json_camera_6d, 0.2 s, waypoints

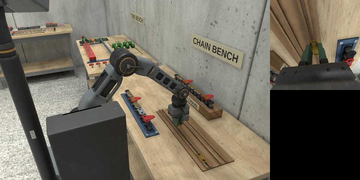R 226 167 1123, 5 88 48, -95 19 -26, 21. Base. Camera 770, -4 -88 -47
{"arm": {"position": [0.226, 0.167, 1.123], "rotation": [0.323, 0.438, -0.839, -0.945, 0.192, -0.263], "gripper": 0.021}, "base": [0.000, 0.000, 0.000]}

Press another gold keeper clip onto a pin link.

{"arm": {"position": [0.188, 0.145, 1.146], "rotation": [0.323, 0.439, -0.839, -0.945, 0.190, -0.265], "gripper": 0.010}, "base": [0.000, 0.000, 0.000]}
